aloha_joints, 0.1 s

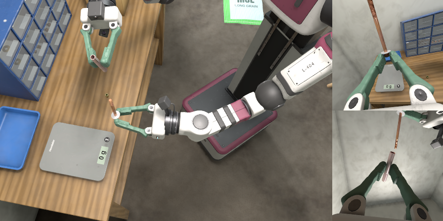R joints 40 17 107 63 -69 -11, 598 -79 1159, 55 81 -18, -80 58 15, 9. L joints 26 -5 63 -90 30 87, 614 5 1003, 77 -64 -1, -64 -77 0, 11. Torso joints 792. Camera 683 283 1722, -23 -29 -93, -83 56 3
[0.455, -0.080, 1.107, -1.574, 0.531, 1.521, 0.11, 0.699, 0.296, 1.868, 1.093, -1.203, -0.186, 0.09, 0.792]

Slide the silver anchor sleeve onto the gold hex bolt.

[0.455, -0.080, 1.109, -1.574, 0.533, 1.521, 0.00, 0.765, 0.176, 1.746, 1.124, -1.085, -0.411, 0.00, 0.792]
